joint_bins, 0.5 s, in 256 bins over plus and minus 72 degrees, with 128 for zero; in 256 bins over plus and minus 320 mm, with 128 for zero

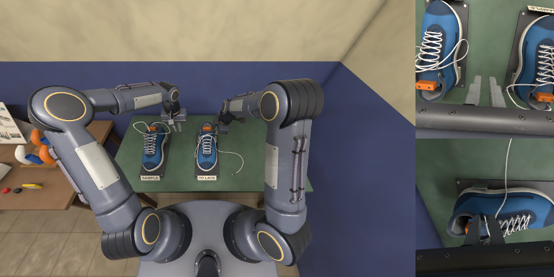R joints -30 46 -23 92 12 35 -91, 542 -53 189, 19 22 -96, -98 -6 -21, 14. L joints 7 38 26 89 -38 67 35, 511 156 247, 0 0 -100, -3 100 0, 13. Torso joints 578. Base. Head 0 54. Camera 47 1 802, 59 0 -81, 0 -100 0

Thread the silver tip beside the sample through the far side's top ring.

128 129 128 128 128 128 128 32 128 128 128 128 127 129 126 30 128 128 128 128 128 128
